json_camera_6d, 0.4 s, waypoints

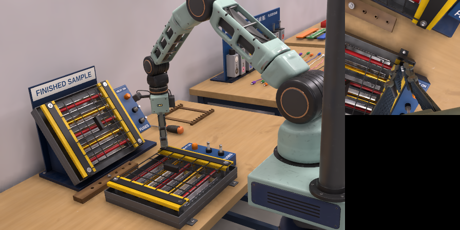R -31 92 1506, 8 93 36, -3 -36 93, 8. Base. Camera 714, -8 -93 -36
{"arm": {"position": [-0.031, 0.092, 1.506], "rotation": [-0.996, 0.088, 0.005, -0.027, -0.355, 0.934], "gripper": 0.008}, "base": [0.000, 0.000, 0.000]}

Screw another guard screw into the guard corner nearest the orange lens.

{"arm": {"position": [-0.029, 0.095, 1.508], "rotation": [-0.996, 0.087, 0.005, -0.027, -0.356, 0.934], "gripper": 0.000}, "base": [0.000, 0.000, 0.000]}
